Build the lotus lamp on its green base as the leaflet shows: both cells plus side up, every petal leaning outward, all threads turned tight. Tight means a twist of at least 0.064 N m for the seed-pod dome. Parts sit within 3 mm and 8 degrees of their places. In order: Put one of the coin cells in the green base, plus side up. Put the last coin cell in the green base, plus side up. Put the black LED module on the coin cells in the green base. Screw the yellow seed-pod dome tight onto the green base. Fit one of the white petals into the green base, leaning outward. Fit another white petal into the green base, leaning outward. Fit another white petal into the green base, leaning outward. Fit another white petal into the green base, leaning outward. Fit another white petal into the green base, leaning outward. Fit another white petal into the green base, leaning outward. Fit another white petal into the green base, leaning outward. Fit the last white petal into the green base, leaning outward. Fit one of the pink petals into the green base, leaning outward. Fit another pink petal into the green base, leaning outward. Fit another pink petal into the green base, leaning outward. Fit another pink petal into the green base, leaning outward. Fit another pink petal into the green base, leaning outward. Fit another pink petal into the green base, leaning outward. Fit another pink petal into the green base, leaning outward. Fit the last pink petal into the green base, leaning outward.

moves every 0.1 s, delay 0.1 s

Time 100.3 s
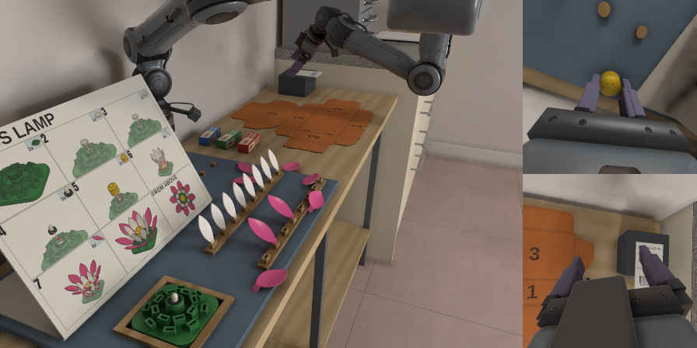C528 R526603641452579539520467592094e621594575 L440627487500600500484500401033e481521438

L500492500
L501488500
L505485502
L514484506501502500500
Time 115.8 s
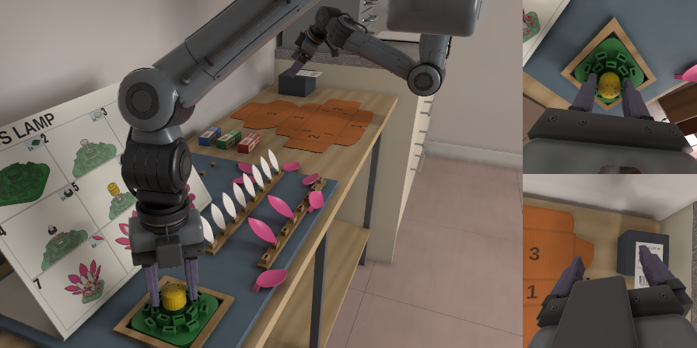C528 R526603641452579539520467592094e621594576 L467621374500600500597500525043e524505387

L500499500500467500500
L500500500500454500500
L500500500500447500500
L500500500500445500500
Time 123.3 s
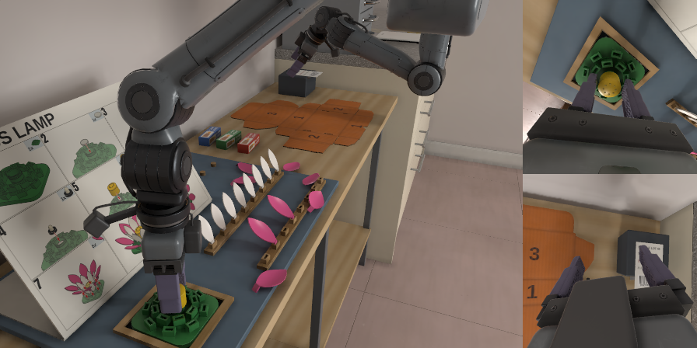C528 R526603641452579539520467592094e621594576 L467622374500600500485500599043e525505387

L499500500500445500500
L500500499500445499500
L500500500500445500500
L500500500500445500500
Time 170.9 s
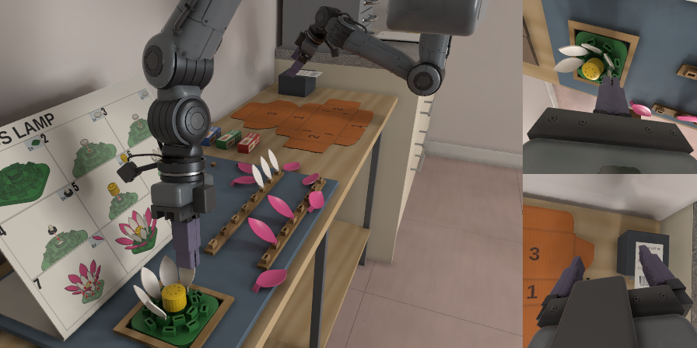C528 R526603641452579539520467592094e621594576 L471615383502596472541524588002e508483402

L499504500
hold
L500501500
hold
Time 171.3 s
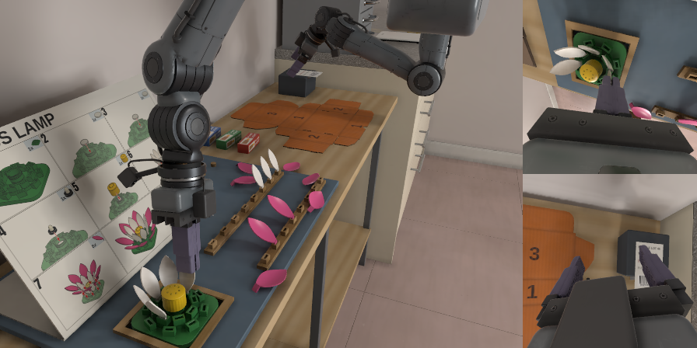C528 R526603641452579539520467592094e621594576 L471616383502596472541524588002e508485402

hold
L500500500500500500521
hold
hold
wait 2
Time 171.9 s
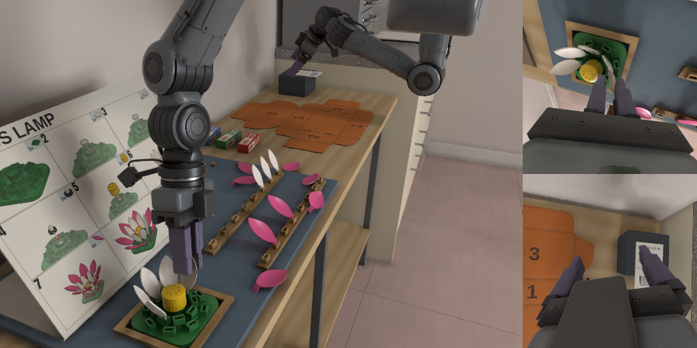C528 R526603641452579539520467592094e621594576 L471616383502596472541524588018e508485402

hold
L500496501
L501488503
L503484507500498500505
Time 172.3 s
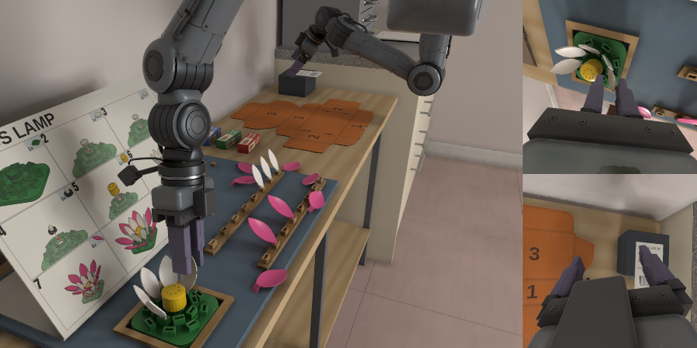C528 R526603641452579539520467592094e621594576 L471615383502596472541524588023e508484402

L504486512500496500500
L508491521500491500500
L511496533500485499500
L514499542501478499500
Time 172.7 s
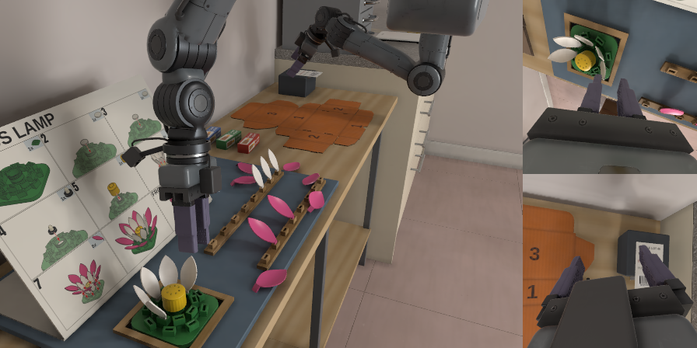C528 R526603641452579539520467592094e621594576 L474610390505596472532525592028e509478404

L516500549501471500500
L517500552501466500500
L517501553501464500500e497520494
L517501553502464500500e498521494
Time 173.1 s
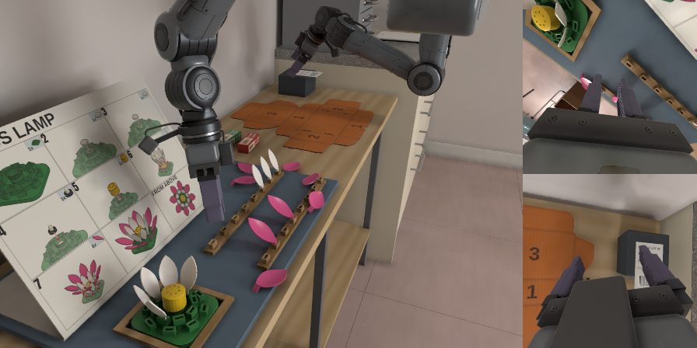C528 R526603641452579539520467592094e621594576 L481610412516596479489523597028e508483402

L516500553502466500500e499523494
L515499553501468500500e498525495
L516499553501471500500e496525498
L515499553501473500500e491515504
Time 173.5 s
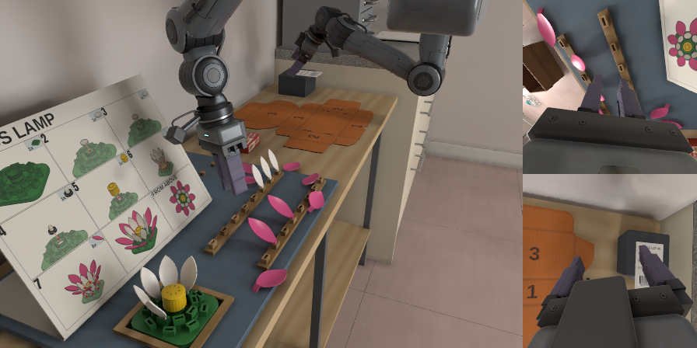C528 R526603641452579539520467592094e621594576 L488609436523597491444521580028e508493399

L514501552501474500500
L513502550501476501500
L511504545501478501500
L509504536501483500500
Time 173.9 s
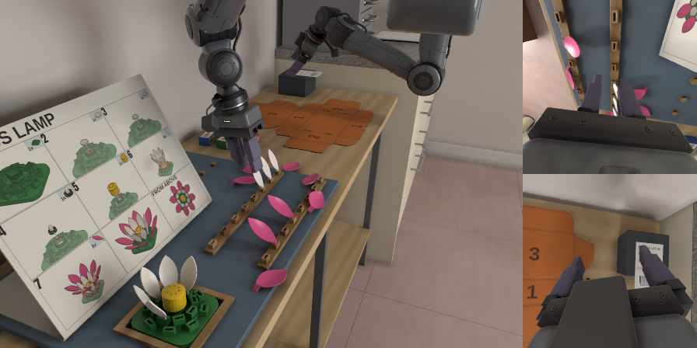C528 R526603641452579539520467592094e621594576 L494610458524597500418520554028e502496404

L507503525501488500500
L503502515501493500500
hold
L500500501
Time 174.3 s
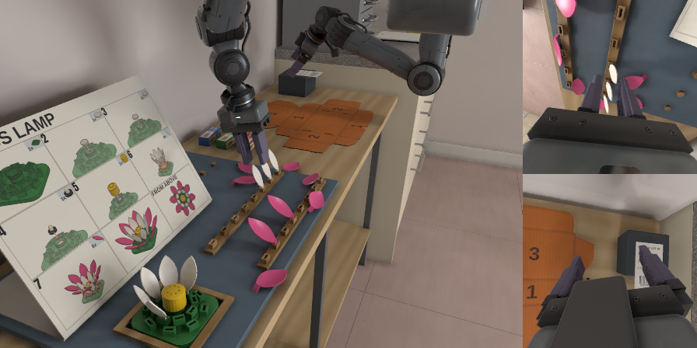C528 R526603641452579539520467592094e621594576 L497611467524597505411520540028e496495410

hold
hold
L501507500
L502513499
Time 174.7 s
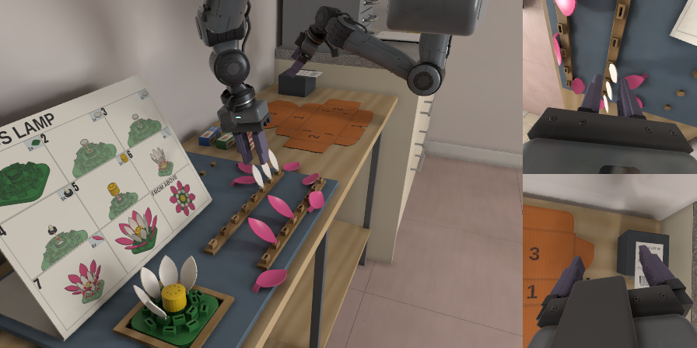C528 R526603641452579539520467592094e621594576 L497612467523597505411520540028e496495410

L502515499
L502512499500500500472e494501508
L501507500
hold
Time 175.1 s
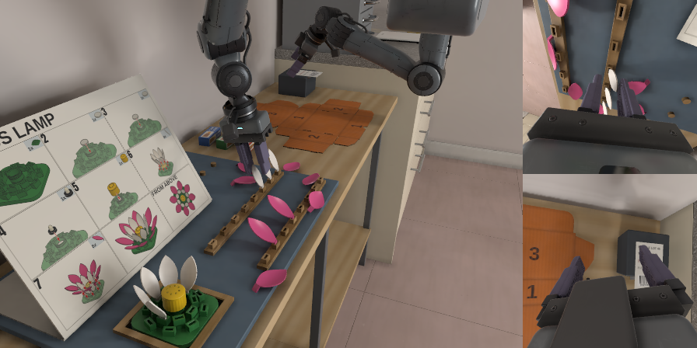C528 R526603641452579539520467592094e621594576 L498617467524597505411520540028e493496413

hold
hold
hold
L500499500
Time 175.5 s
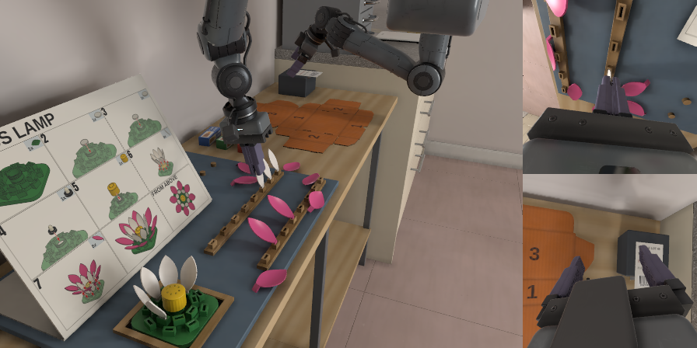C528 R526603641452579539520467592094e621594576 L497618467524597505411520540003e493496414

L500496500
L500493500
L500490500
L500489499
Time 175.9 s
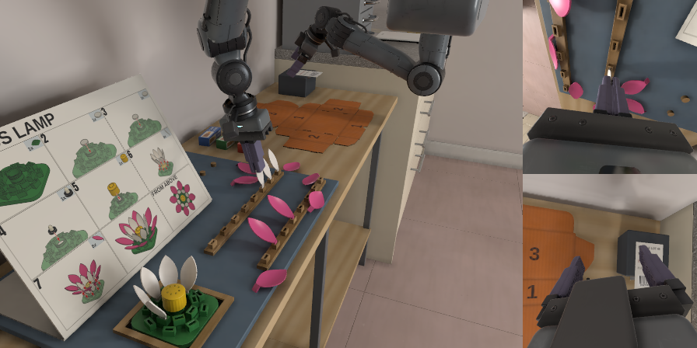C528 R526603641452579539520467592094e621594576 L497615467523597505411520540002e494495413

L500489495500502500500
L498490489500505500500
L496491478500510500500
L494492468499515500500
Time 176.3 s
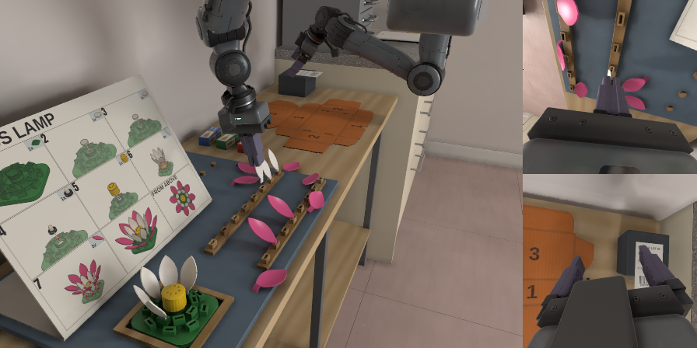C528 R526603641452579539520467592094e621594576 L497611463524597504413519545002e497494408

L494492463499518500500
L494492463500519500500
L494492463500521500500e516491488
L494490456499528500500e510468499
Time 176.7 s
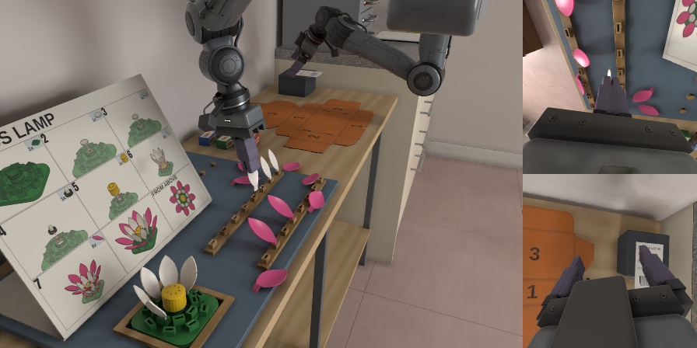C528 R526603641452579539520467592094e621594575 L494607448524597498428519567002e507497399

L493487449499534500500e509456506
L493487446500537500500e511454509
L494488446500540500500
L493490446500541500500
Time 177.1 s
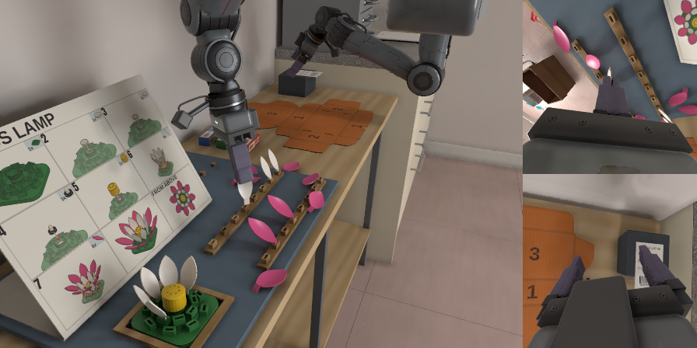C528 R526603641452579539520467592094e621594575 L491602426519597486471519594002e511480401

L491493446500542501500
L489496447500541501500
L488499448500541500500
L486504449500541500500
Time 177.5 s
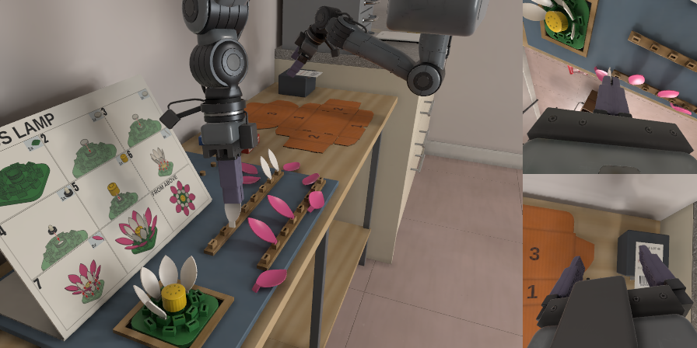C528 R526603641452579539520467592094e621594576 L487599402507597478531519593002e517467404

L484508451500540500500
L482514456500540500500
L482519464500538501500
L485521476499532501500
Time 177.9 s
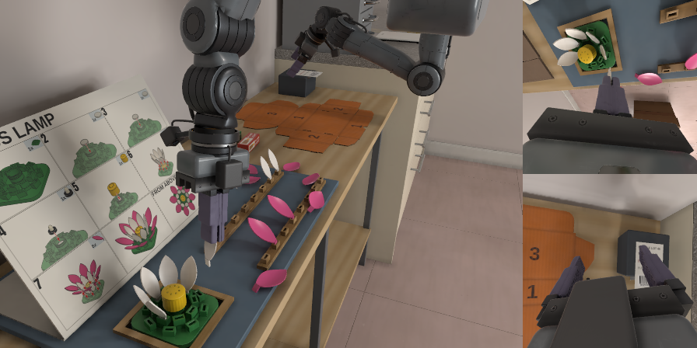C528 R526603641452579539520467592094e621594576 L481603384495597477574519564002e517467404

L489520488499523500500
L494516496500513500500
L498511499
L500506500500501500500
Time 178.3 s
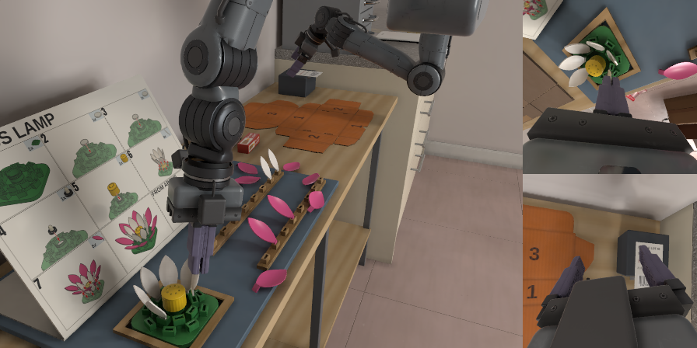C528 R526603641452579539520467592094e621594576 L476612377487597480592519534002e515474401

hold
hold
hold
L500501501
L500502501500499500500
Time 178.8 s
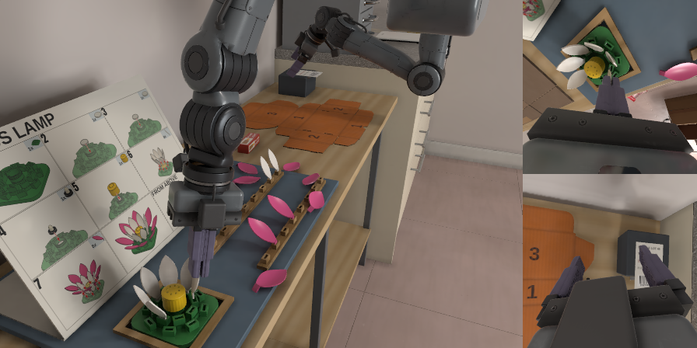C528 R526603641452579539520467592094e621594576 L476613377487597480592519533002e514476401

L501504501
L500504500
L500505500
L500505500
